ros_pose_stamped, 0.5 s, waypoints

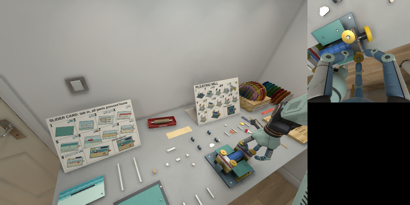R 327 -321 127, 1 0 -100, -57 -82 0, 36, tips 0 -26 147, 22 13 147, -23 13 147. Base. Camera 62 201 669, 79 -8 -60, -10 -100 0
pose: {position: {x: 0.3268, y: -0.3214, z: 0.1274}, orientation: {x: 0.955, y: -0.296, z: 0.003, w: 0.001}}
gripper: {position: 0.0362}
thumb: {thumb_x: 0.0000, thumb_y: -0.0260, thumb_z: 0.1466}
index: {index_x: 0.0224, index_y: 0.0129, index_z: 0.1467}
middle: {middle_x: -0.0229, middle_y: 0.0131, middle_z: 0.1466}
base: {forward: 0.0000, left: 0.0000, turn_left: 0.000}

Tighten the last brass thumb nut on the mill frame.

pose: {position: {x: 0.3268, y: -0.3214, z: 0.1274}, orientation: {x: 0.975, y: 0.222, z: 0.003, w: 0.004}}
thumb: {thumb_x: 0.0000, thumb_y: -0.0264, thumb_z: 0.1467}
index: {index_x: 0.0224, index_y: 0.0129, index_z: 0.1468}
middle: {middle_x: -0.0228, middle_y: 0.0132, middle_z: 0.1469}
base: {forward: 0.0000, left: 0.0001, turn_left: 0.000}
